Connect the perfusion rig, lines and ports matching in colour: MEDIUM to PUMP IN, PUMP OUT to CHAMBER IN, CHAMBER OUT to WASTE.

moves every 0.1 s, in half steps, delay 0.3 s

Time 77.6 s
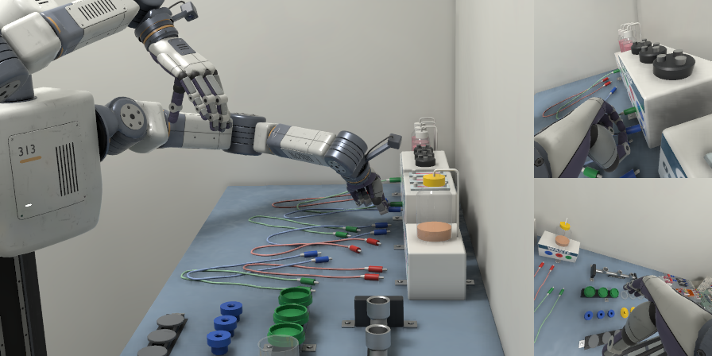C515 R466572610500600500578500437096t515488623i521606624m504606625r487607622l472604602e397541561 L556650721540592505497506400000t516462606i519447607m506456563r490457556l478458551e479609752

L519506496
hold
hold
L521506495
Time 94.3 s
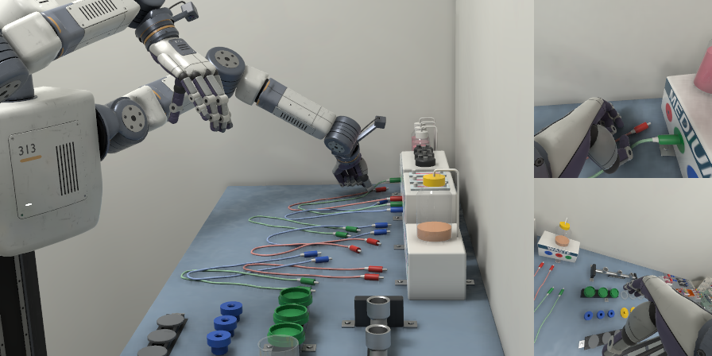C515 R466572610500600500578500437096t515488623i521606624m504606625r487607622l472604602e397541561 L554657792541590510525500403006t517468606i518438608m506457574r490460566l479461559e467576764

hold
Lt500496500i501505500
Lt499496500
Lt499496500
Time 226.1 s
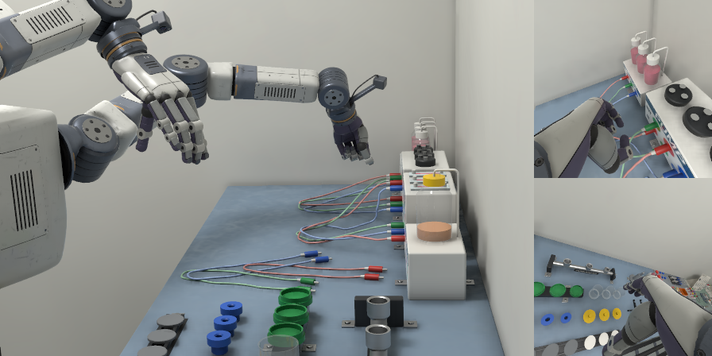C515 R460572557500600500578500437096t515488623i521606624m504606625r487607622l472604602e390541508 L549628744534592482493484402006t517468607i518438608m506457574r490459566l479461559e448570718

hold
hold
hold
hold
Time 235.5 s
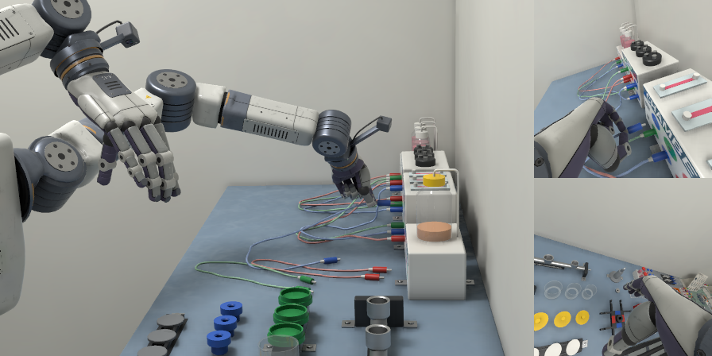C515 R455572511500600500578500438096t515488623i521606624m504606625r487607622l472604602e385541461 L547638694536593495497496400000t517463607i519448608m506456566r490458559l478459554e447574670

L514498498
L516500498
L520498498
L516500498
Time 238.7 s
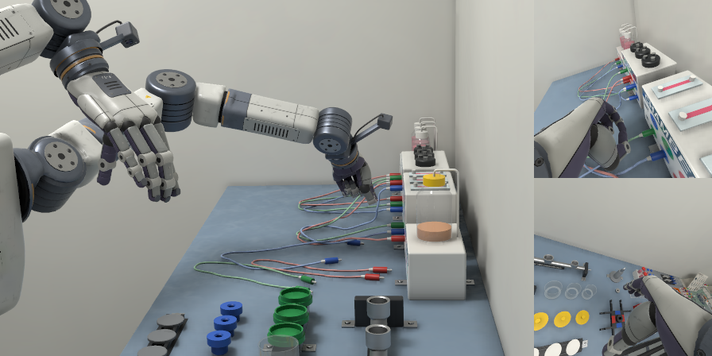C515 R455572511500600500578500438096t515488623i521606624m504606625r487607622l472604602e385541461 L547637693536593495497496400000t517461606i520450607m507455563r490457556l478458551e447574670

Lr500500502
Lr500500501l500500501
L498500500
L480504500500500498500t501500500i500499500m500500502r500501501l501500501
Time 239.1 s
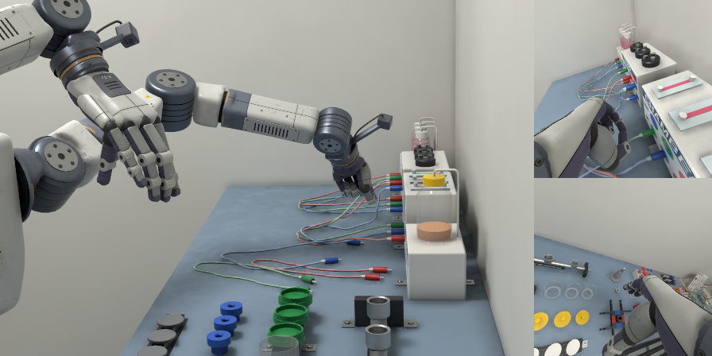C515 R455572511500600500578500438096t515488623i521606624m504606625r487607622l472604602e385541461 L547637693536593495497496400000t517461606i519449607m507456566r490458559l479459554e447574670

L456508497502500496500t500504501i499494501m500499503r500502503l501501502
L430512495503500494500t500507501i499490501m500499504r500502504l501502503
L414516493503498492500i499490501m499499504l500502503
L414528493503498494500r500500502l500500502
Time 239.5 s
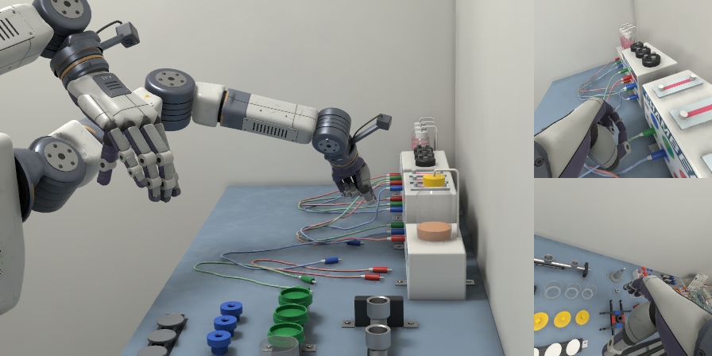C515 R455573511500600500578500438096t515488623i521606624m504606625r487607622l472604602e385541461 L546638693537593495497496400000t517461605i519449607m507456568r490458560l478460555e446572670

L426540495503500494500r500500502
L454548496m500501501l500499501
L482550498r500500501l500500501
L500534500m500501501
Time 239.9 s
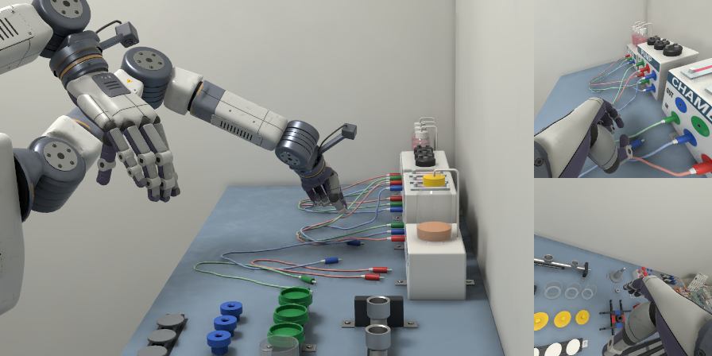C515 R455572510500600500578500438096t515488623i521606624m504606625r487607622l472604602e385541461 L529641692541591498498499400006t517468606i518438608m506455572r490460564l479462558e434562673

L502514502
Lm500500501
hold
L502500498
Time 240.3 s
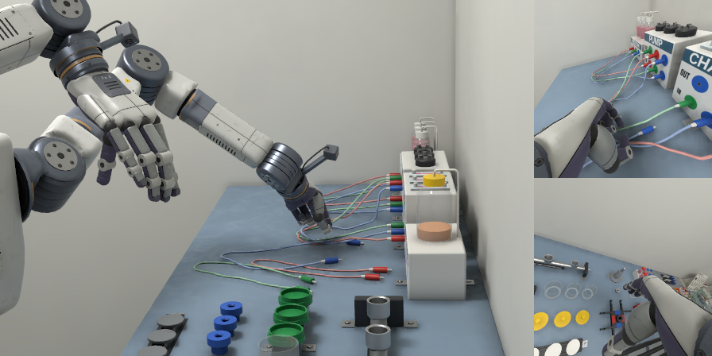C515 R455572511500600500578500438096t515488623i521606624m504606625r487607622l472604602e385541461 L524650691543590499498500400006t517468606i518437608m506456573r490460566l479461559e433562673

L520504498501496506500t500497499i500503498m500500499r500499500
L543510495502490514500t501499500i500501500m501500500
L543522495500490516500t501496498i501504498m500500499
L527532495499494512500t501492496i501507496m500500497r500500497l501499498
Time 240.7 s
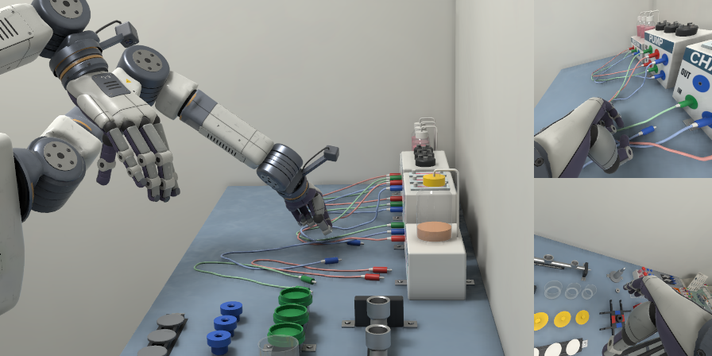C515 R455572510500600500578500438096t515488623i521606624m504606625r487607622l472604602e385541461 L524651691543590499498500400007t517468606i518437608m506456574r490460566l479461559e433563673

L508530499t500501500i500499500m500500501r500500501l500500501
L496524500i499497502r500500501l500500501
L492514501t499505503i499496503m500500502
hold
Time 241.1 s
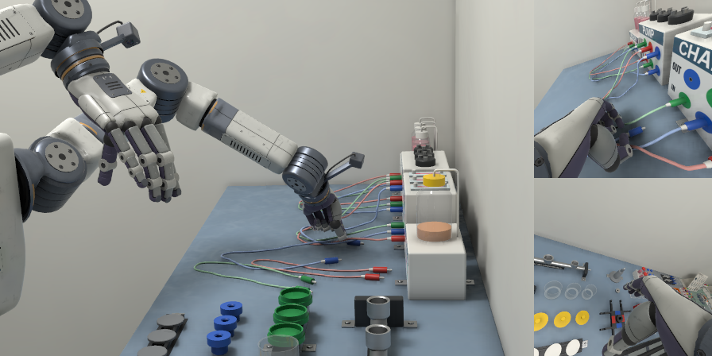C515 R455573510500600500578500438096t515488623i521606624m504606625r487607622l472604602e385541461 L531655691534594501503500400000t518464605i519441606m506456573r490460565l479461559e443570671

L500502500
hold
L500500498500498500500t500502500i500499500
L500502496500496500500
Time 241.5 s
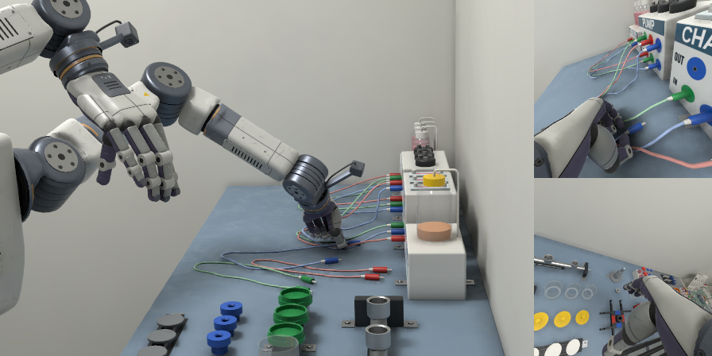C515 R455572511500600500578500438096t515488623i521606624m504606625r487607622l472604602e385541461 L530658691533594501504500400004t518467606i518439608m506457574r490460566l479461560e444571671

L503508492500492500500
L503508492
L500504496500496500500
hold
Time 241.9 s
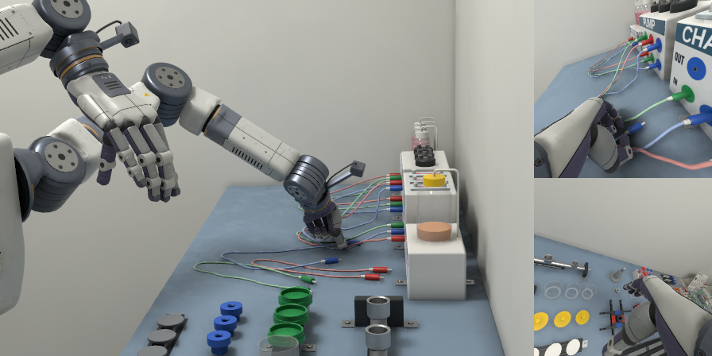C515 R455572511500600500578500438096t515488623i521606624m504606625r487607622l472604602e385541461 L530658690534594501505500400006t517468606i518438608m506457574r490460566l479461560e444571671

Lt500497500i500504500
Lt500495500i500505500
Li500505500
Li501505500
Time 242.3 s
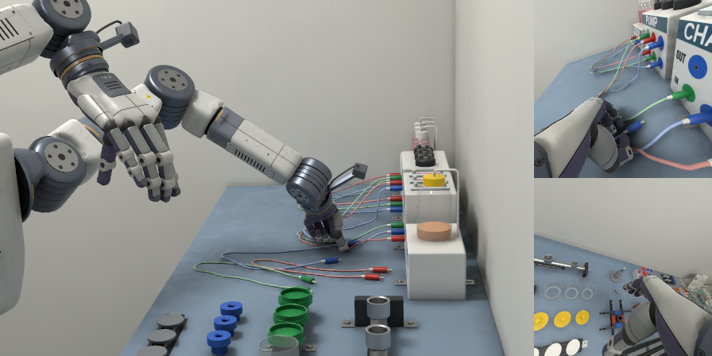C515 R455572511500600500578500438096t515488623i521606624m504606625r487607622l472604602e385541461 L530659689534594503508500400006t517468606i518438608m506457574r490460566l479461560e445572670

Li501505500
Lt500499500i501505500
L502502500t500503500i501505499
Lt500500499i500502499
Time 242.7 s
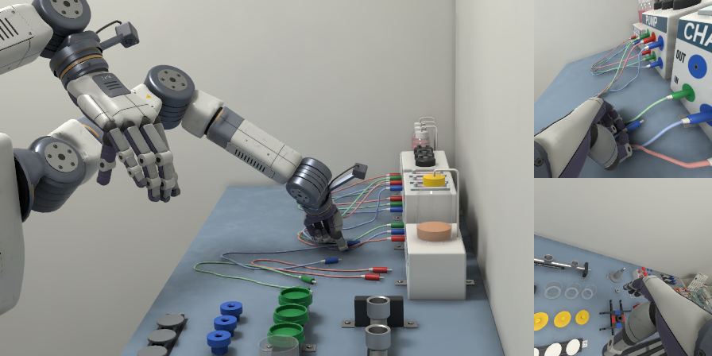C515 R455572510500600500578500438096t515488623i521606624m504606625r487607622l472604602e385541461 L530659689533594503508500400000t518464606i518443608m506457574r490460566l479461560e445572670

Lt500496498i500504497m500500498r500500498l500500498
Lt501494498i501505497m500500497r500500497l501500497
Li501504498m500500497
Lm500500497r500500497l501499497
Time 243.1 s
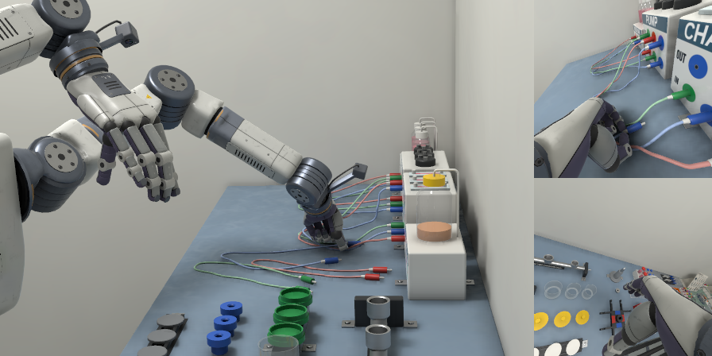C515 R455572511500600500578500438096t515488623i521606624m504606625r487607622l472604602e385541461 L530659689533594503508500400000t518465606i519447608m506457574r490460566l479461560e445572670

Lt500496498i500504498m500500497r500500497
Lm500500497l500500498
Lt500495498i500505497m500500497r500500497l500500498
L500500500m500500497l500500498
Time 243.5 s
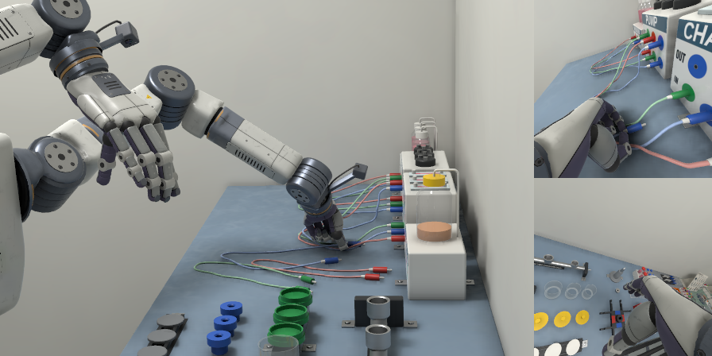C515 R455572510500600500578500438096t515488623i521606624m504606625r487607622l472604602e385541461 L530659689533594503508500400000t518463606i520447608m506457571r490460563l479461557e445572670

L500484502i501505497m500500497r500500497l500499498
L500464502m500500497l500499498
L500448504t501495498r499499498l500499498
L500442504m500499498
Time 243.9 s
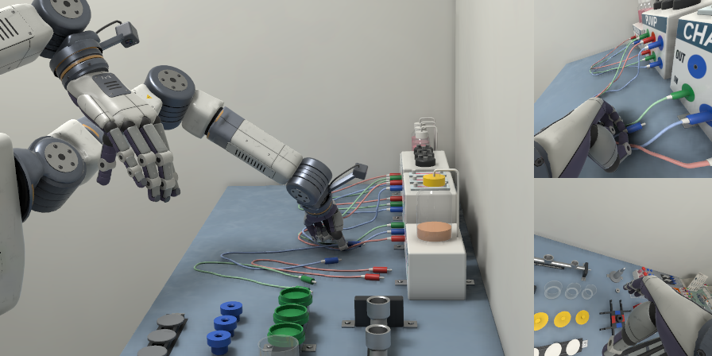C515 R455572510500600500578500438096t515488623i521606624m504606625r487607622l472604602e385541461 L530659689533594503508500400000t517463606i519448608m507456567r491460560l479460554e445572670

L501438504500502500500i501506497l500499499
L503438504r500499499
L521442513498508502500
L542450521496512503500t500494497r500499499
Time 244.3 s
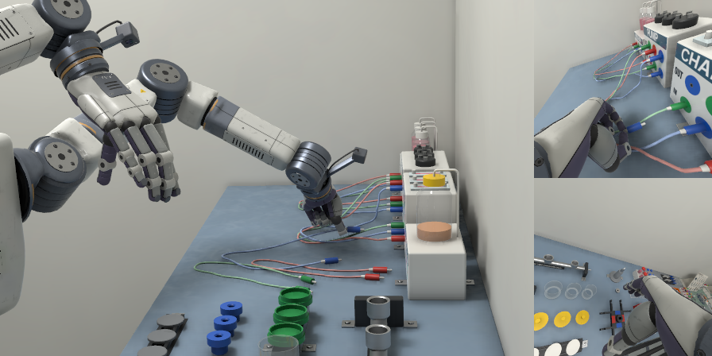C515 R455572511500600500578500438096t515488623i521606624m504606625r487607622l472604602e385541461 L530650690533594503508500400000t518463606i519448608m507456564r490459557l478459552e442569671

L556472521496514503500t501493497r500498499
L561496514496512503500
L554512507
L542516501500502500500
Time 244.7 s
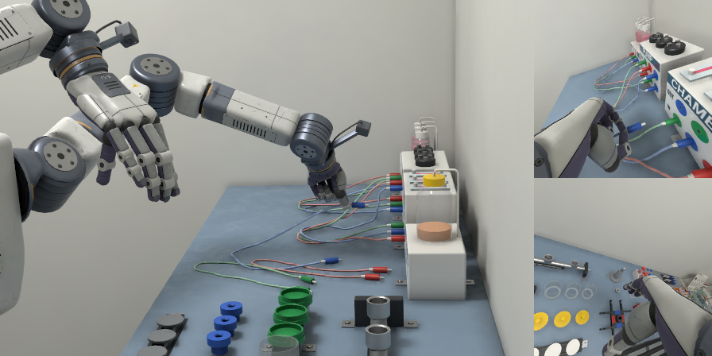C515 R455572510500600500578500438096t515488623i521606624m504606625r487607622l472604602e385541461 L534637692532595500503499400000t517463606i519448608m507455563r490458556l478458551e440567672

L525510497
hold
L500500500
hold
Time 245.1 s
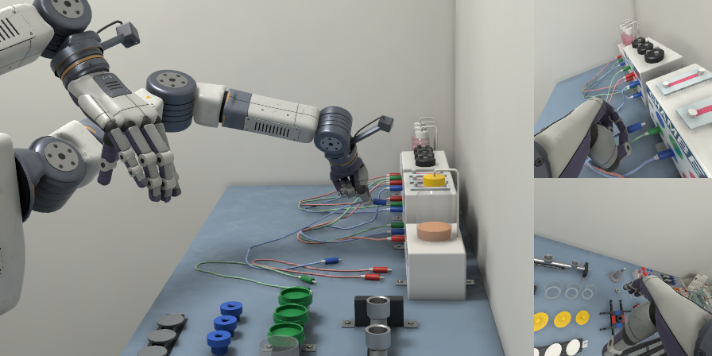C515 R455573511500600500578500438096t515488623i521606624m504606625r487607622l472604602e385541461 L545639694530595496497496400000t517463606i519448608m507455563r490457556l478458551e448575669

hold
hold
hold
hold
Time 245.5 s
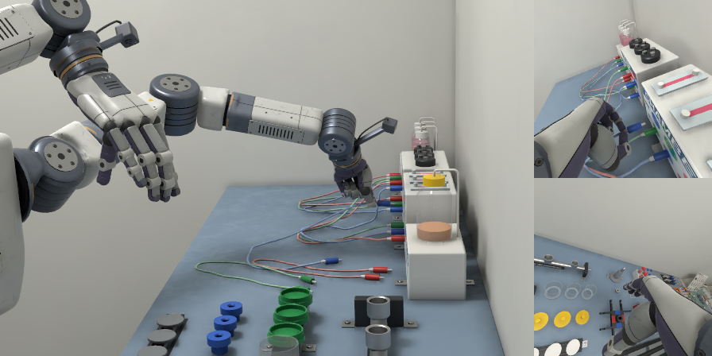C515 R455572511500600500578500438096t515488623i521606624m504606625r487607622l472604602e385541461 L546639694531595496497497400000t517463606i519448608m507455563r490457556l478458551e449576669

L498498500499506492500
L496496500498512484500
L496496500497510488500
hold
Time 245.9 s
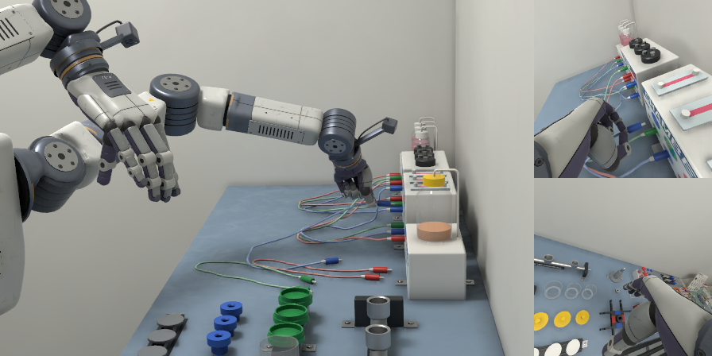C515 R455572511500600500578500438096t515488623i521606624m504606625r487607622l472604602e385541461 L546639694531595496498497400000t517463606i519448608m507455563r490457556l478458551e449576669

hold
hold
hold
hold
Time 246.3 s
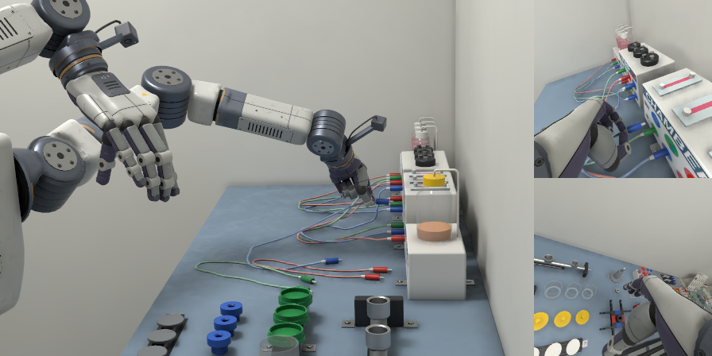C515 R455572511500600500578500438096t515488623i521606624m504606625r487607622l472604602e385541461 L546638694538592493491496400000t517463606i519448608m507455563r490457556l478458551e445572670

hold
hold
hold
L512500497
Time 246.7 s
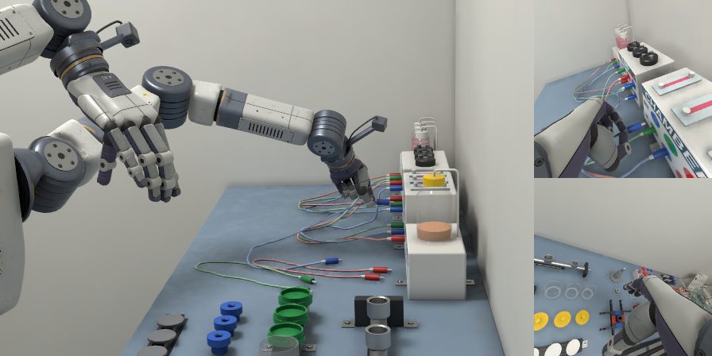C515 R455572511500600500578500438096t515488623i521606624m504606625r487607622l472604602e385541461 L546638694537592493491496400000t517463606i519448608m507455563r490457556l478458551e445572670

L525500497
L522502499
L516502500
L516498498
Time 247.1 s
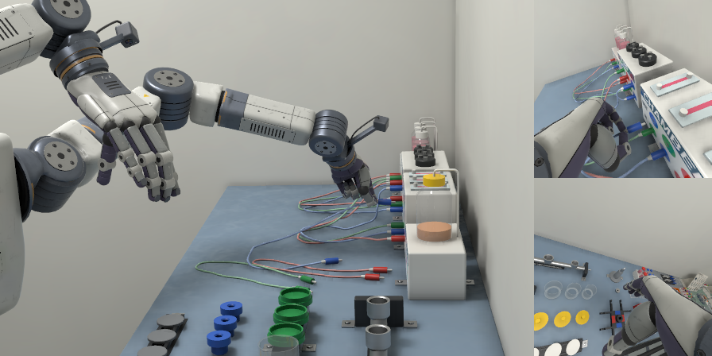C515 R455572511500600500578500438096t515488623i521606624m504606625r487607622l472604602e385541461 L548638693537592493491496400000t517463606i519448608m507455563r490457556l478458551e446573670

L521498496
L514500498
hold
hold
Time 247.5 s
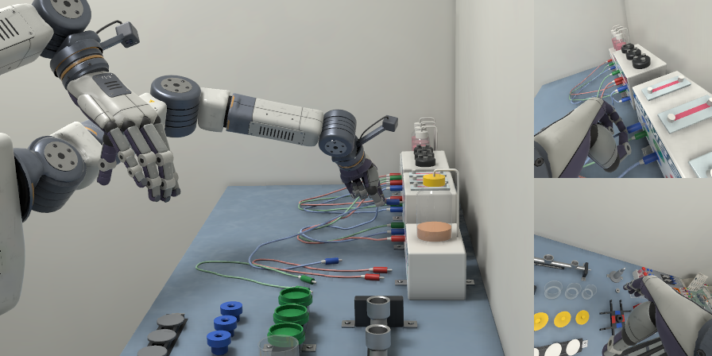C515 R455572511500600500578500438096t515488623i521606624m504606625r487607622l472604602e385541461 L552638693537593493492496400000t517463606i519448608m507455563r490457556l478458551e449576669

hold
L511504491
L516506488
L520506484
